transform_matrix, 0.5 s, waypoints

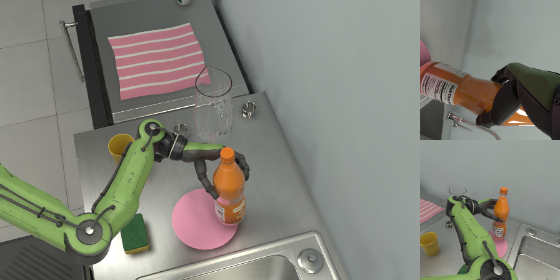R 394 -671 183, -41 -84 -34, 90 -44 1, 69, tips 17 6 125, 22 90 126, 5 91 125, -12 90 121. Camera -134 -930 1232, 49 29 -82, 49 -87 -1
matrix: 0.154 0.897 -0.413 0.394 0.303 -0.441 -0.845 -0.671 -0.941 0.005 -0.340 0.183; gripper: 0.069; thumb: 0.017 0.006 0.125; index: 0.022 0.090 0.126; middle: 0.005 0.091 0.125; ring: -0.012 0.090 0.121

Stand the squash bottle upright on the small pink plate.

matrix: 0.172 0.863 -0.474 0.359 0.296 -0.504 -0.811 -0.621 -0.940 0.000 -0.342 0.171; gripper: 0.054; thumb: 0.011 0.041 0.119; index: 0.020 0.070 0.125; middle: 0.005 0.080 0.124; ring: -0.012 0.084 0.121
